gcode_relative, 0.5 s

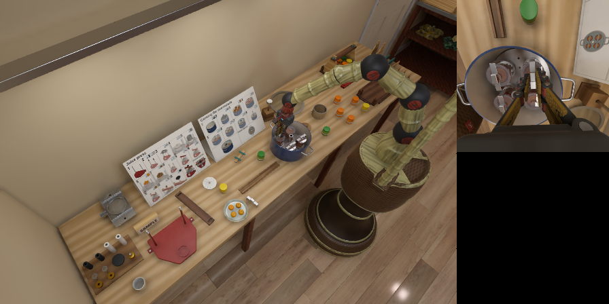R 558 269 121, 1 1 -100, 100 -8 1, 13. Base. Camera 12 1230 1435, 41 -40 -82, -69 -72 0

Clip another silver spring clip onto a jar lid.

G91 G1 X2.2 Y1.5 Z10.4 A-0.2 B0.1 C0.0 S0.1
